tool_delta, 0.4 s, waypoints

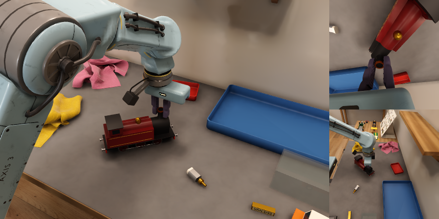R -8 462 589, 0 100 0, -89 0 46, 19. Base. Camera 563, 1 62 79, 100 -2 0

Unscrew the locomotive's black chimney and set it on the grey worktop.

R507497500499500400481 B500500500
